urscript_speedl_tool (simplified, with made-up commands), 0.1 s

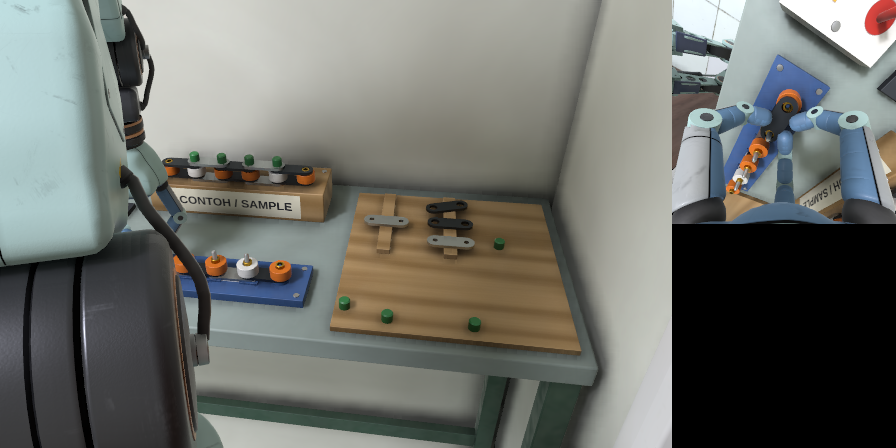R -262 442 584, -3 99 -10, 16 11 98, 19, tips 0 -23 133, 12 9 131, -12 9 131. Base. Camera 1326, -1 57 82, 100 1 0

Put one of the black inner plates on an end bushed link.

speedl(in_tool([0.000, 0.000, 0.000, 0.00, 0.00, 0.00]), a=5)
rq_move(195)
set_thumb([0.000, -0.020, 0.005])
set_index([0.033, 0.016, 0.009])
set_middle([-0.037, 0.016, 0.009])
set_base([0.000, 0.000, 0.00])
